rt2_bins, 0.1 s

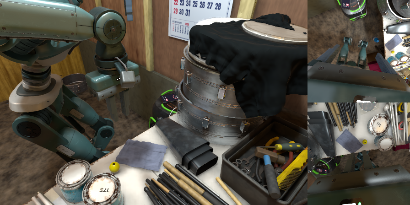R 282 -419 229, 0 0 -100, -84 -53 0, 23. L 352 -1 387, 0 0 -100, 0 -100 0, 110. Camera 303 -801 516, 14 81 -57, 98 -19 -2

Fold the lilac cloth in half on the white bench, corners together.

0 131 127 117 128 128 109 203 128 128 128 128 128 128 0
